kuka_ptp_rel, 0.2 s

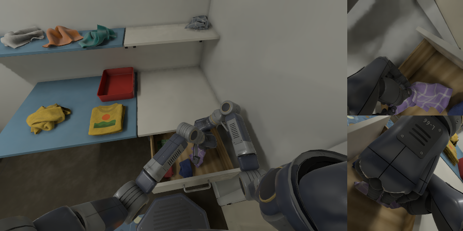R joints 50 26 -45 81 53 -96 -92, 442 -230 752, 9 -5 -100, 0 100 -5, 0, tips 19 44 123, 20 59 124, 8 53 126, -13 50 121, -27 52 109. L joints -46 30 -5 68 25 -66 -53, 365 -234 756, 17 -2 -99, 13 99 0, 0, tips 13 -33 124, 17 -47 124, 4 -46 126, -12 -47 122, -27 -49 109. Torso joints 555. Base. Head -10 52. Camera 106 -23 1410, 61 -10 -79, -17 -98 -1

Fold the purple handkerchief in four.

R: PTP_REL {A1 0.79, A2 -0.03, A3 -0.10, A4 0.03, A5 -0.93, A6 -0.14, A7 -0.88}
L: PTP_REL {A1 -0.42, A2 0.62, A3 0.06, A4 -1.53, A5 0.69, A6 1.42, A7 -0.20}
